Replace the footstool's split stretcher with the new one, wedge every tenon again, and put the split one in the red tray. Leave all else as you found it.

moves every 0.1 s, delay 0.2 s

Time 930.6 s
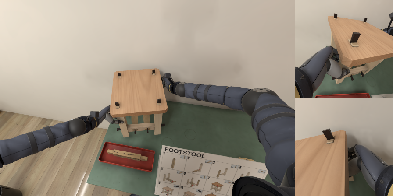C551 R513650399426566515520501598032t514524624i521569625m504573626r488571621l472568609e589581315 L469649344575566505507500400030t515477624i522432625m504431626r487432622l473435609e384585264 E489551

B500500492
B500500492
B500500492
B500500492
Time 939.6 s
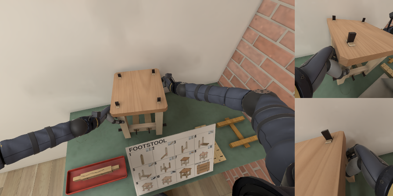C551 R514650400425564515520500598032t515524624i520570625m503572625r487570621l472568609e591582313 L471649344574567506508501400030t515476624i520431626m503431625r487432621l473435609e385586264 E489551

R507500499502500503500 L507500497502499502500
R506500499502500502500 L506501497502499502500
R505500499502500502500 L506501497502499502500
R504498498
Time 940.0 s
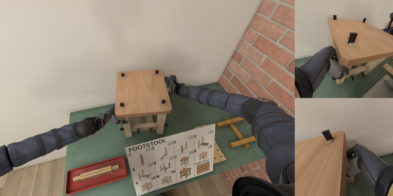C551 R518652401422561516518498598032t514524624i520569625m503572625r487570621l472568609e591588310 L475651344572569509509504400030t514476624i520431626m503431625r487432621l473435609e387591263 E489551

hold
R501494498 L499495498
hold
R501495497
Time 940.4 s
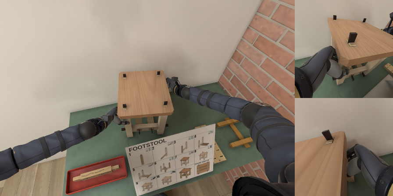C551 R519653401421560516518497598032t514524624i520569625m503572625r487570621l472568609e591591308 L476652344570570511510506401030t514476624i520431626m503431625r487432621l473435609e389593263 E489551

L500495497
hold
hold
hold
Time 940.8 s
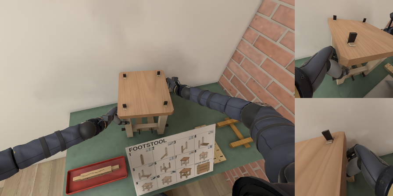C551 R519653401422560516518497598032t514524624i520569625m503572625r487569621l472568609e591591308 L476652344570570511510506401030t514476624i520431626m503431625r487432621l473435609e389593263 E489551

hold
R500497498 L499498497t505466487i501520493m501511496r500502500
R500499498 L499500497
R501501497 L500502497500500499500
R501500497 L500501497
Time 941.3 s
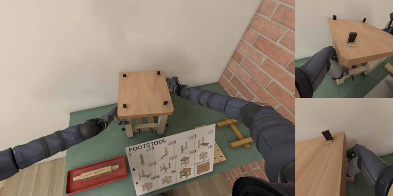C551 R519653401421560516518497598032t514523624i520569625m503572625r487569621l472568609e591591308 L476652344570570511510506401030t514476624i520431626m503431625r487432621l473435609e389594263 E489551

R501499497 L500500497r500504499
R500499497 L500499497
R500500497 L500500497
R500500498 L499501498
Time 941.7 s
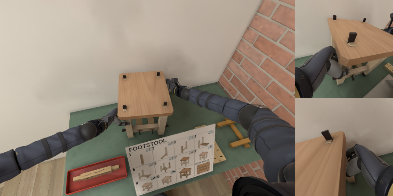C551 R519655401421560517518497598032t514523624i520569625m503572625r487569621l472568609e589592308 L476655344571570511510505401030t514476624i521431625m504431626r486431622l473435609e390595262 E489551

hold
R500499498
hold
hold
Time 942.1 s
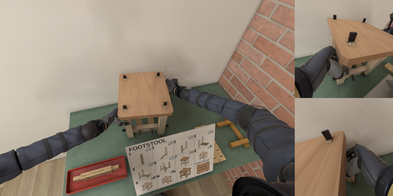C551 R519656402421560517518496598032t515523624i520569625m503572625r488569621l472568609e589593308 L476655345571570511509506401030t515476624i522431625m504431625r486432622l473435609e391596263 E489551

R501496499 L499496499
hold
Rt506533488m501490496
hold
hold
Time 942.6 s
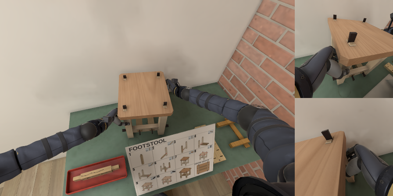C551 R519656401421560516518497598032t515523624i520569625m503572625r488569621l472568609e589593308 L476655345571570511510505401030t515476624i522431625m504431625r486432622l473435609e390595263 E489551

R501496498 L499496498
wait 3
R500498498500500500500t505527492i500484495m500492497r501497500 L500499498t504472491i499516495m500509497r501503500
Rt502511498i500494499m500497499r500499500 Lt501489498i500506499m500503499r500501500
R500498498t500499500i500501500m500501500r500501500l500501500 Lt500501500i500499500m500499500r500499500l500499500
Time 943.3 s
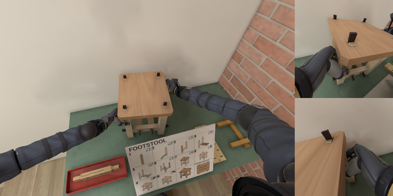C551 R519656401421560516518497598032t515523624i520569625m503572625r488569621l472568609e589593308 L476655345571570511510505401030t515476624i522431625m504431626r486431622l473435609e390595263 E489551

Rt500498500i500502500m500502500r500502500l500502500 Lt500502500i500498500m500498500r500498500l500498500
Rt500497500i500503500m500503500r500504500l500504500 Lt500503500i500497500m500497500r500497500l500496500
Rt501496500i500504500m500504500r500505500l500505500 Lt500503500i500496500m500496500r500496500l500495500
R500501499t501489500i500511500m500511500r500511500l500514500 Lt500510500i500489500m500490500r500490500l500486500
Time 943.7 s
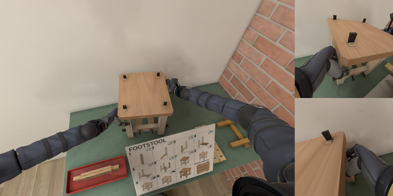C551 R519656402421560516518497598036t514521624i520571626m503574625r487570621l472568609e589593309 L476655345571570511509506401034t514478624i522429626m503430626r486430622l473435609e390595263 E489551

Rt501489500i500511500m501510500r500511500l500515500 Lt501511500i500487500m500488500r501488500l500483500
Rt500493500i501508500m501506500 Li500492500m501491500
Rm501500500
Rl501501500 Lt500501500l500498500
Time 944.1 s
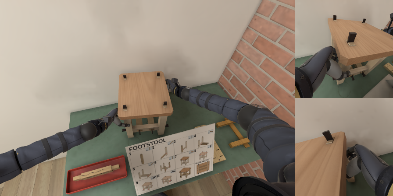C551 R519655402421560516518497598055t515513625i520581626m503583625r487580621l472581610e589593309 L476655345571570511510506401052t515486625i522419626m503420626r486421622l473421610e390595263 E489551

hold
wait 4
R500501501 L500500501
R500502502 L499501503
hold
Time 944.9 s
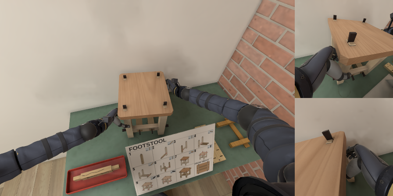C551 R519656402421560516518497598059t515510625i521584626m504583625r487584621l473586609e589593309 L476655345571570511510506401059t515490625i522416626m504416626r487416622l473414610e390595263 E489551

hold
hold
R502500499 L500499499
R508502498 L494501498
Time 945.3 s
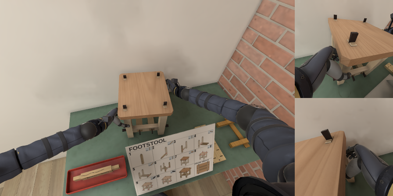C551 R519656402421560516518497598059t515510625i521584626m504583625r487584621l473586609e588593309 L476655346571570511510506401059t515490625i522416626m504416626r487416622l473414610e391595264 E489551

R515503497 L487503498
R519502497 L483502497
R519500496 L482501497
R521498495 L481499498
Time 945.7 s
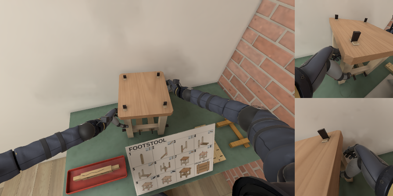C551 R522657401422560517518497598059t515510625i521584626m504583625r487584621l473586609e590594308 L473656345571570511510506401059t515490625i522416626m504416626r487416622l473414610e389595263 E489551

R524495496 L478498500
R529491497 L474496506
R532487497 L470495512
R534484498 L469492516
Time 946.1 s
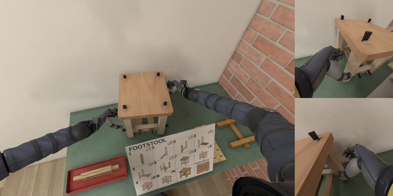C551 R532656400422560517518497598059t515510625i521584626m504583625r487584621l473586609e596592305 L465656345571570511510506401059t515490625i522416626m504416626r487416622l473414610e385591261 E489551

R535483498 L469492517
R535483498 L469492517
R532484498 L470492516
R520490499 L481495510
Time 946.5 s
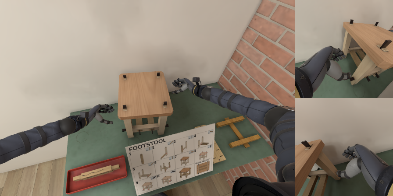C551 R546650399422560517518497598059t515510625i521584626m504583625r487584621l473586609e606586302 L452653351571570511510506401059t515490625i522416626m504416626r487416622l473414610e382582264 E489551

R507496500
hold
hold
hold
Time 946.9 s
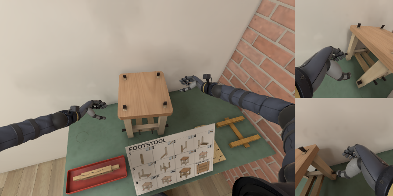C551 R555646398421560517518497598059t515510625i521584626m504583625r487584621l473586609e610581300 L444651355571570511510506401059t515490625i522416626m504416626r487416622l473414610e381576268 E489551

hold
hold
hold
hold
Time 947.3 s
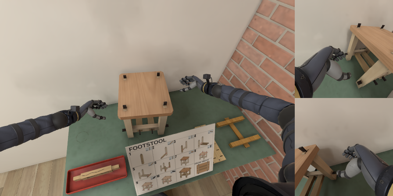C551 R555646398421560516518497598059t515510625i521584626m504583625r487584621l473586609e611581300 L444651355571570511510506401059t515490625i522416626m504416626r487416622l473414610e381576268 E489551

hold
hold
hold
hold
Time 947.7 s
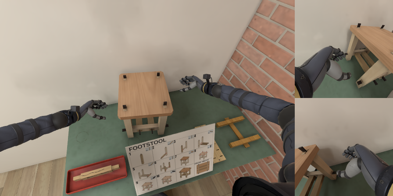C551 R555646398421560516518497598059t515510625i521584626m504583625r487584621l473586609e610581300 L444651355571570511510506401059t515490625i522416626m504416626r487416622l473414610e381576268 E489551

done
